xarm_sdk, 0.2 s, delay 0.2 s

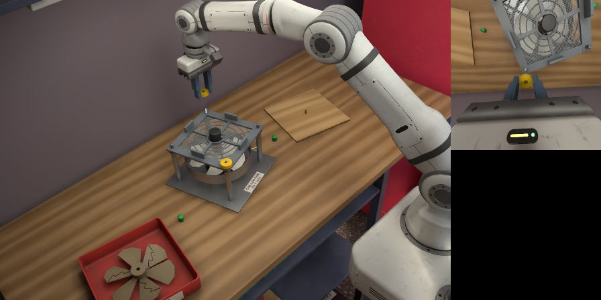R 705 163 207, 0 0 -100, -2 100 0, 28. Camera -188 773 941, 60 -44 -66, -66 -75 -9
arm.set_servo_cartesian([705.0, 163.4, 207.3, 179.9, 0.3, -178.7])
arm.set_gripper_position(220)

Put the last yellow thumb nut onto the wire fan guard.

arm.set_servo_cartesian([705.3, 163.3, 183.9, 179.9, 0.3, -178.8])
arm.set_gripper_position(145)
